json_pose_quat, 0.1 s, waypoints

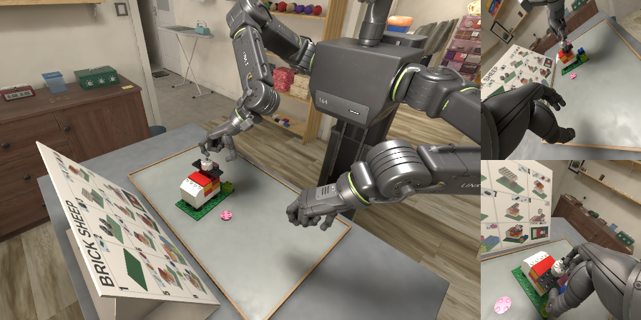R 575 -73 152, 20 10 -97, 52 -85 2, 30, tips 13 10 92, 13 68 92, 5 37 62, -8 34 55, -18 33 50. L 541 216 138, 0 0 -100, -54 84 0, 40, tips 12 -12 104, 20 -65 105, 5 -66 105, -8 -33 55, -18 -32 50. Base. Camera 864 376 535, -52 -62 -59, -77 63 1
{"right": {"position": [0.575, -0.073, 0.152], "rotation": [0.023, -0.956, -0.269, -0.110], "gripper": 0.030, "thumb": [0.013, 0.010, 0.092], "index": [0.013, 0.068, 0.092], "middle": [0.005, 0.037, 0.062], "ring": [-0.008, 0.034, 0.055], "little": [-0.018, 0.033, 0.050]}, "left": {"position": [0.541, 0.216, 0.138], "rotation": [0.001, -0.279, 0.960, -0.001], "gripper": 0.040, "thumb": [0.012, -0.012, 0.104], "index": [0.020, -0.065, 0.105], "middle": [0.005, -0.066, 0.105], "ring": [-0.008, -0.033, 0.055], "little": [-0.018, -0.032, 0.050]}, "base": [0.000, 0.000, 0.000]}

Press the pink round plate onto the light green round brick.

{"right": {"position": [0.601, -0.002, 0.117], "rotation": [0.025, -0.925, -0.369, -0.086], "gripper": 0.021, "thumb": [0.013, 0.014, 0.090], "index": [0.013, 0.065, 0.091], "middle": [0.005, 0.037, 0.061]}, "left": {"ring": [-0.008, -0.033, 0.054]}}
